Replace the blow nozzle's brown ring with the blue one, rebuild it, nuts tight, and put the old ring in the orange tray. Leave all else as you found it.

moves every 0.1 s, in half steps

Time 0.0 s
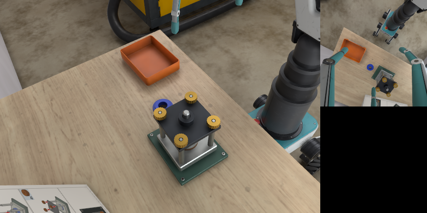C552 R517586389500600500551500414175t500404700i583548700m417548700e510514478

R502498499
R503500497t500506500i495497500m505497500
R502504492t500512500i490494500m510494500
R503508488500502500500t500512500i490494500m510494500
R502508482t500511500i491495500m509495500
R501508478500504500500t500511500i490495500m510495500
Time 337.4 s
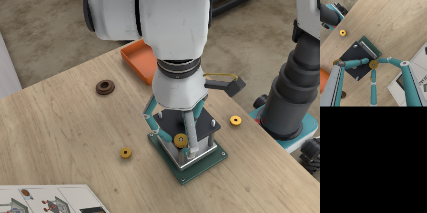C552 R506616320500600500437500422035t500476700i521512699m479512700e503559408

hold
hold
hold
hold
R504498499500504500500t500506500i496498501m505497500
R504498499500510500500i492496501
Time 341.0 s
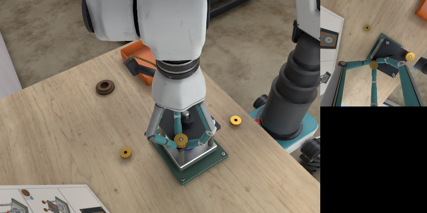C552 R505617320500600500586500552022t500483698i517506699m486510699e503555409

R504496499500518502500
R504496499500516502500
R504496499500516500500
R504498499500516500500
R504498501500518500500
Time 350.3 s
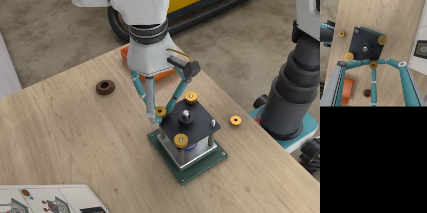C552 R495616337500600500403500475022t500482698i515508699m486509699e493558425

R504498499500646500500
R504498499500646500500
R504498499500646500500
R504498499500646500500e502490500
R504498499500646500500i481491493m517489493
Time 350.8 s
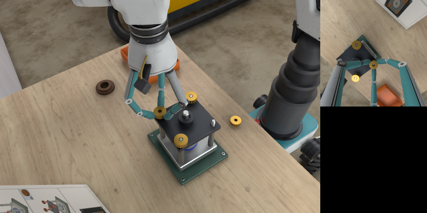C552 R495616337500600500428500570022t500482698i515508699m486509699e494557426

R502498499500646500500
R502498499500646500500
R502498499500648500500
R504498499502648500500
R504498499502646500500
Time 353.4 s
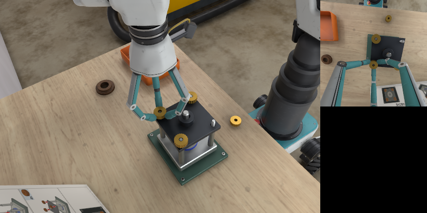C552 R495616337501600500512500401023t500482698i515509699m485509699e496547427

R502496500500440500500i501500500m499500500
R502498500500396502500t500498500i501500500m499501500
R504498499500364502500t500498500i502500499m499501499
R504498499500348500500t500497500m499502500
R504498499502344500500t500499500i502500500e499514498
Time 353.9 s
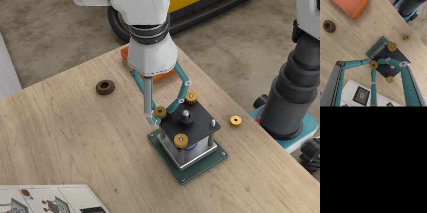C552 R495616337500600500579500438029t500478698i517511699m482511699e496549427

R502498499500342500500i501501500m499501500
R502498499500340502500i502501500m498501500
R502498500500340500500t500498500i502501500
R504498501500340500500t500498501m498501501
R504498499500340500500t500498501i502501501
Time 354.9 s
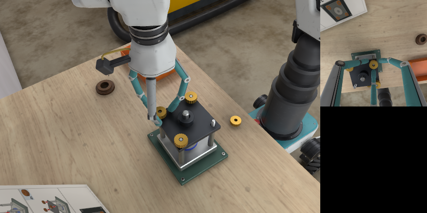C552 R495616337500600500501500600036t500476699i521513700m479512700e494555425

R504498501498340500500
R504498501498340500500
R504498499498340500500
R502498499500340500500
R502498499500340500500
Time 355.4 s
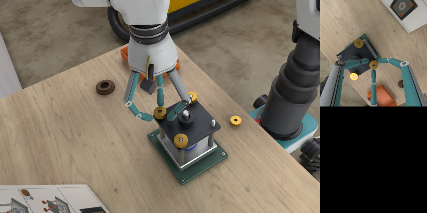C552 R495616337500600500410500544036t500476699i521513700m479512700e494557426

R502498499500342500500
R502498500500342500500
R502498500500340500500
R504498499500340500500
R504498499500340500500
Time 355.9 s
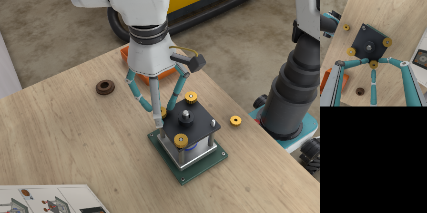C552 R495616337500600500421500439036t500476699i521513700m479512700e493559425

R504498499500348500500
R502498500500390500500
R502498500500438500500
hold
hold
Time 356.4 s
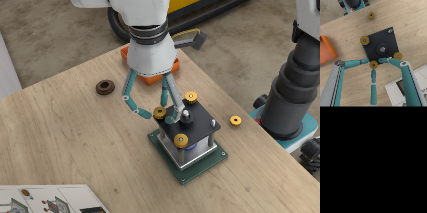C552 R495616337501600500469500405036t500476699i521513700m479512700e493560425

hold
hold
R504498499500504500500t500504501i495497500m505497500e501492502
R504498499500510502500e501492502
R502498499500524502500t500505500i495497500m505497500
R504498499500540500500i499499499m501499499
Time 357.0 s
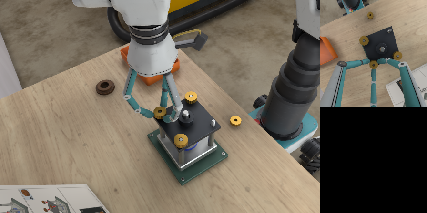C552 R495616337500600500464500407027t500480700i517510700m483510700e494559425

R502498499500574500500t500506498i493496498m507496498
R502498499500606500500t500511497i486492495m514492495
R502498499500630500500t500517494i479489492m521487492
R504498501500640500500i479489492
R504498501500642500500
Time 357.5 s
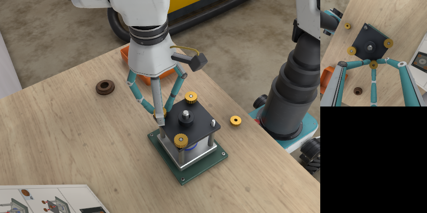C552 R495616337500600500412500452022t500483699i515508699m485509699e494558425

R502496499500644500500
R502496499500644500500m519487492
R502496499500646500500
R502498500500644500500
R504498501500644500500
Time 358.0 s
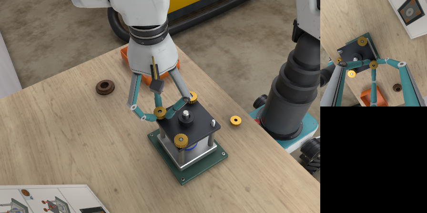C552 R495616337500600500413501549022t500483699i515508699m485509699e494557425

R504496501502644500500
R502496499502646500500e504486501
R502498499502646500500i479490492
R504496501500646502500
R504498501500644502500
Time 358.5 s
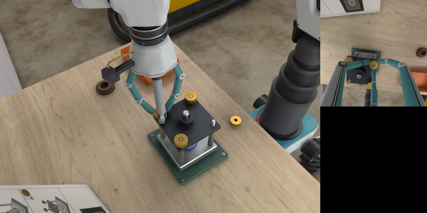C552 R495616337500600500495500600022t500483699i515508699m485509699e494555426

R504496501500644500500
R502496500500644500500
R502496499500646500500
R504498499500646500500
R504498499500646500500
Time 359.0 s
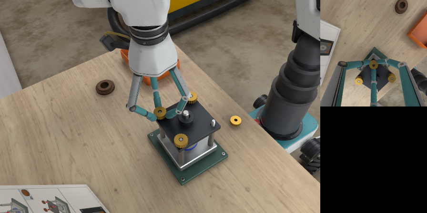C552 R495616337500600500582500557022t500483699i515508699m485509699e495553426

R504498501500644500500
R504496499500644500500
R504496499500644500500e504486499
R502496499502644500500
R504496499502644500500
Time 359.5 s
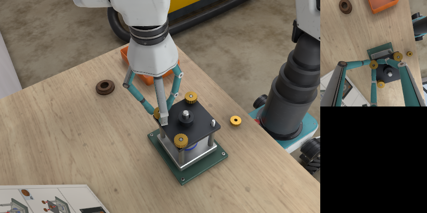C552 R495616337500600500592500460022t500483699i515508699m485509699e495550426

R502498499500646500500
R502496500500646500500
R502496500500638500500
R502498499500600500500
hold
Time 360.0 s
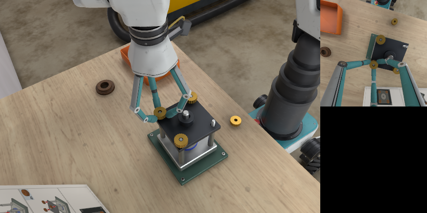C552 R495616337500600500521500402022t500483699i515508699m485509699e496547426

hold
R504496499500508500500
hold
hold
hold
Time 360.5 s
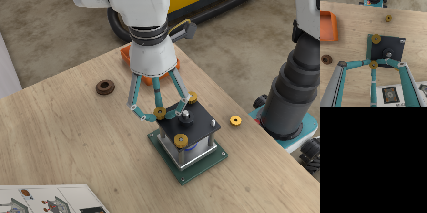C552 R495616337500600500511500401022t500483699i515508699m485509699e496547426

R502496499500494500500t500507498i489495496m510493496
R502496499500480500500t500499500i500500501m501500500
R502496500500440500500i501500500m499501500
R502498500500396500500t500499500i502501500m499501500e498508500
R504498501500364500500t500499500m499502500
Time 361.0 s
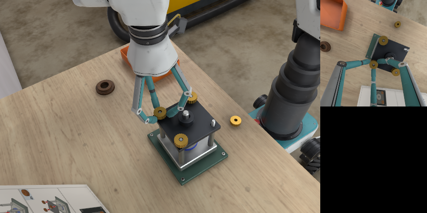C552 R495616337501600500546500411027t500480699i517510700m483510700e496548426

R504498499500348502500t500498500i502501500m498502500
R504500499500344502500t500497500i503501500m497502500
R502500499500342500500i503502500
R502498500500340500500t500498500m498501500
R502498500500340500500i501501500
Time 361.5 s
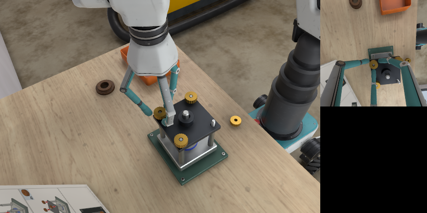C552 R495616337501600500600499501034t500477699i520512700m480512700e495551426

R504498501500340502500t500499500
R504498499500340502500
R504498499500340500500
R502498499500342500500
R502498499500342500500
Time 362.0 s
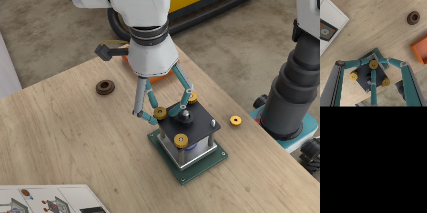C552 R495616337500600500543500590035t500476699i521512700m479512700e494554426

R502498500500340500500
R504498501500340500500
R504498499500340500500
R502498499500340500500
R502498499500340500500
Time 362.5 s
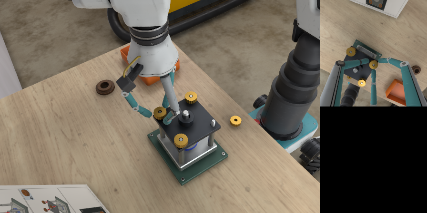C552 R495616337500600500438500578035t500476699i521512700m479512700e494556425

R502498500500340500500
R504498501500342500500
R504498501500342500500
R504498499500340500500
R502498499500340500500
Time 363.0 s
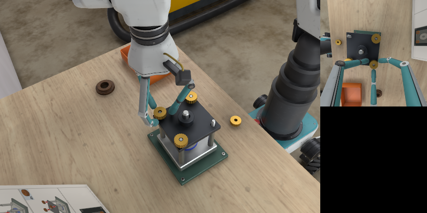C552 R495616337500600500402500478035t500476699i521512700m479512700e494558425

R502498499500340500500
R502496499500340500500
R502498500500348500500
R504498501500390500500
R504498501500438500500
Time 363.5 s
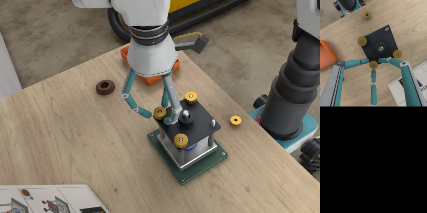C552 R495616337500600500464500407035t500476699i521512700m479512700e493560425

hold
hold
R502498499
hold
hold
R504498499500504500500t500504501i496497500m504497500
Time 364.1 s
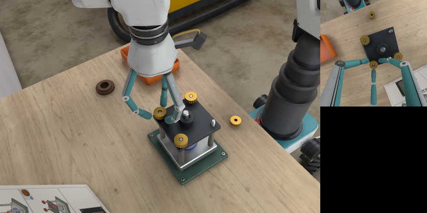C552 R495616337500600500470500405035t500476699i520512700m479512700e493560425

R504498499500510500500
R504498499500524500500t500504500i496497500m504497500
R502498499500542500500t500505500i495498500m505498500e500494500
R502498500500574500500t500506498i494497498m506497498
R502498500500606500500t500510497i488494496m512493496
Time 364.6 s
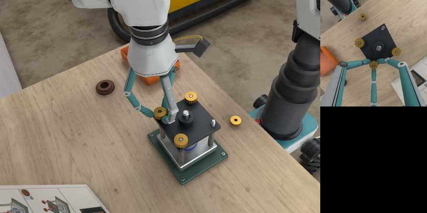C552 R495616337500600500444500417024t500482700i516508700m485510700e493559425

R502498499500628500500t500512496i485492494m514490494
R502498499500640500500
R502498499500644500500
R502498499500644500500i485493495
R502496500500644500500
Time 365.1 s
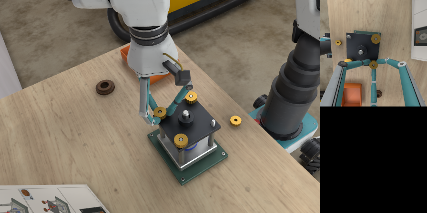C552 R495616337500600500400500500022t500482699i515508699m485509699e494558425

R504496501500644500500
R504496501502646500500
R504498499502646500500e504488501
R504498499500646500500
R504496501500644500500
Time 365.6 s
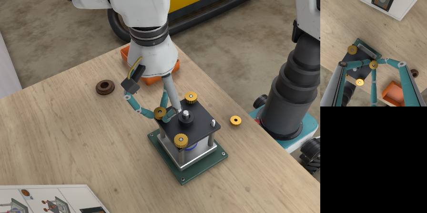C552 R495616337500600500447500585022t500483699i516508699m485510699e494556425

R504496501500644500500
R502498500500644500500i485494495m512490495
R504498499502644500500
R504498499502646500500
R504496499500646500500
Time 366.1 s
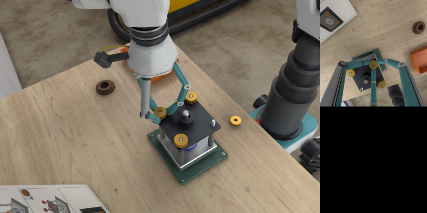C552 R495616337500600500544500590022t500483699i515508699m485509699e494554426

R504496499500646502500
R504496499500644502500
R504498499500644500500
R504498499500644500500e504486501
R502498499500646500500t500512496i484492494m514490494
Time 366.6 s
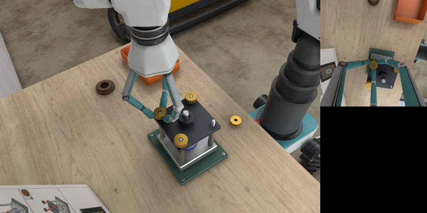C552 R495616337500600500599500510022t500483699i515509699m485509699e495552426

R502496499500646500500t500511496i486493495m513491495
R502496499500646500500
R502496499500644500500
R502498499500644500500
R502496499500644500500
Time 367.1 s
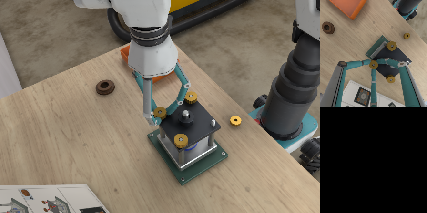C552 R495616337500600500561500421022t500482699i515508699m485509699e496549426

R502496499500638500500
R502496499500600500500t500512496i483492494m514489494
R502496499500556500500t500511497i485493495m512490495
R502496500500524500500i484493494m513490494
Rt500514495i483492493m516489493
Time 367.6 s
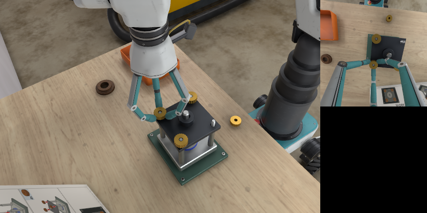C552 R495616337500600500512500401022t500482699i515508699m485509699e496547426

Rt500511497i486493495m513491495
hold
hold
R502496499500494500500t500506499i493497498m506495498
R502496500500480500500t500500499i499500500m501500500
R504498501500440500500t500499500i501500500m499501500
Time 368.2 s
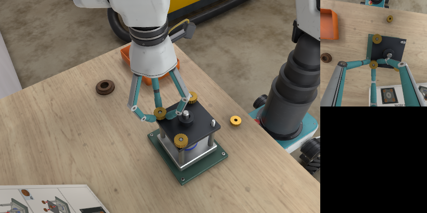C552 R495616337500600500517500402024t500481699i516509700m484509700e496547426

R504498501500396500500t500499500i501500500m499501500
R504498499500364500500t500498500i502500500m498501500
R502498499500348500500t500497500m498501500
R502500499500344500500t500497499i503502499m497502499e497516497
R504498499500342502500t500498500i503502500m497502500
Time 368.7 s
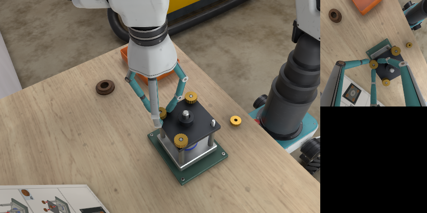C552 R495616337501600500590499457032t500478699i519510699m480511699e495550426

R504498501500340502500t500498500
R504498501500340500500
R502498499500340500500i501501500
R502498499500340500500
R504498499500340500500
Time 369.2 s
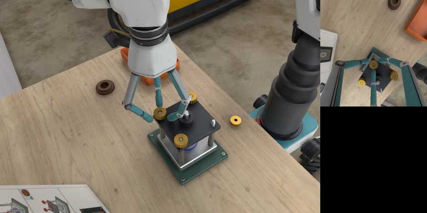C552 R495616337500600500578500563036t500476699i521512700m479512700e494553426

R504498501500340500500
R504498499500340500500
R502498499500340500500
R502498499500342500500e500506500
R502498500498342500500
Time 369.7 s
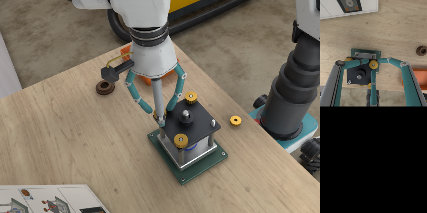C552 R495616337500600500478500598036t500476699i521512700m479512700e494556425

R504498501498340500500
R504498501500340500500
R502498499500340500500
R502498499500340500500
R502498499500340500500
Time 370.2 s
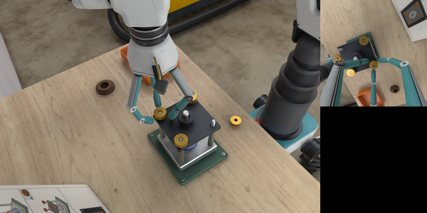C552 R495616337500600500403500522036t500476699i521512700m479512700e494557425

R504498501500340500500
R504498499500342500500
R504498499500342500500
R502498499500340500500
R502498499500348500500
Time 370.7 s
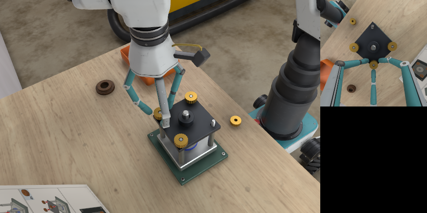C552 R495616337500600500437500422036t500476699i521512700m479512700e493559425

R502496499500390500500
R502498500500438500500
hold
hold
hold
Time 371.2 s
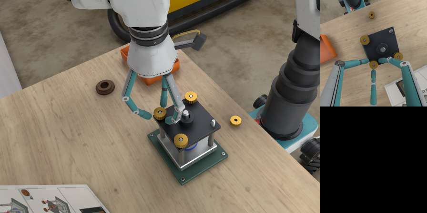C552 R495616337500600500470500405036t500476699i521512700m479512700e493560425

R504498499
R504498499500502500500t500504501i495498500m505498500
R504498499500506500500t500509501
R504498499500516500500t500504500i495497500m505498500
R504498499500530500500t500505500i496497500m504497500
R502498499500558500500t500505498i495497498m505496498
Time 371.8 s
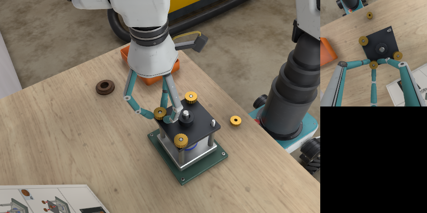C552 R495616337500600500463500407025t500481700i516509700m484510700e493560425

R502498499500592500500t500510497i489494496m511493496
R502498500500620500500t500513495i486492494m515490494
R502496500500634502500i486493495e500492502
R502496499500640502500m513491495
R502496499500644500500m512490495
